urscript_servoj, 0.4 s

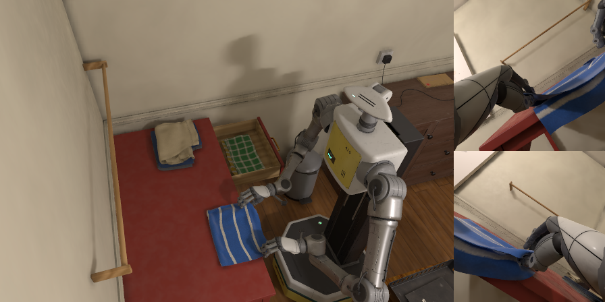R joints -7 24 -41 100 -101 -36 116, 507 -101 838, 83 11 -54, 54 7 84, 20, tips 15 30 135, 24 64 134, 7 69 136, -11 66 132. L joints 24 47 -91 104 -73 -79 123, 484 146 827, 81 -12 -57, -57 9 -82, 0, tips 19 -54 131, 27 -61 137, 5 -59 136, -11 -52 131. Torso joints 765. Base. Camera 876 829 2328, -20 -65 -74, -96 29 0
servoj([-0.1300, 0.4207, -0.7215, 1.7461, -1.7570, -0.6329, 2.0297]) # right
rq_move(206) # right
set_thumb([0.015, 0.030, 0.135]) # right
set_index([0.024, 0.064, 0.134]) # right
set_middle([0.007, 0.069, 0.136]) # right
set_ring([-0.011, 0.066, 0.132]) # right
servoj([0.4230, 0.8280, -1.5891, 1.8161, -1.2806, -1.3709, 2.1520]) # left
rq_move(255) # left
set_thumb([0.019, -0.054, 0.131]) # left
set_index([0.027, -0.061, 0.137]) # left
set_middle([0.005, -0.059, 0.136]) # left
set_ring([-0.011, -0.052, 0.131]) # left
set_torso([0.765])
set_base([0.000, 0.000, 0.0000])

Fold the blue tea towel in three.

servoj([-0.1538, 0.4639, -0.7420, 1.7603, -1.8065, -0.6737, 2.0928]) # right
rq_move(179) # right
set_thumb([0.014, 0.028, 0.134]) # right
set_index([0.025, 0.073, 0.135]) # right
set_middle([0.007, 0.075, 0.135]) # right
set_ring([-0.011, 0.075, 0.132]) # right
set_thumb([0.023, -0.081, 0.115]) # left
set_index([0.020, -0.036, 0.125]) # left
set_middle([0.005, -0.046, 0.129]) # left
